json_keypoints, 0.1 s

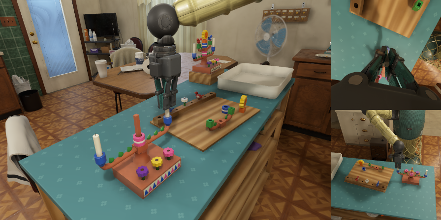R 837 -109 180, 0 0 -100, -99 15 0, 8. Camera 503 370 436, 52 -73 -44, -83 -56 -5
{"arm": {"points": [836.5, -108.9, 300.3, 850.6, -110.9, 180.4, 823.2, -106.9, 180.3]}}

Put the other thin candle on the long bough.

{"arm": {"points": [836.6, -112.5, 296.0, 849.6, -112.2, 176.1, 824.6, -108.5, 176.0]}}
